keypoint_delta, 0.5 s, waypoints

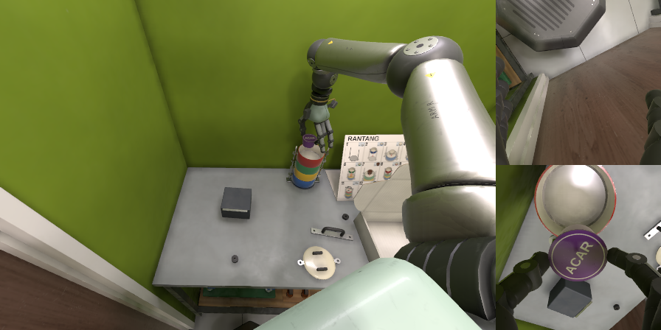R 244 493 631, 2 100 -4, 56 -4 -83, 53, tips 0 -36 145, 23 82 143, 0 34 146, -23 85 142. L -225 787 -61, 9 98 -20, -52 -12 -85, 126, tips 0 76 145, 23 -74 147, 0 -74 147, -23 -74 147. Base. Head -24 46. Camera 1602, 0 72 70, 100 0 0

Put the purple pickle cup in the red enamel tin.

R532538520508500489492501513t500506499i500500500m500491498r500501500 L500500500500500501500500501 B500500500 E500500
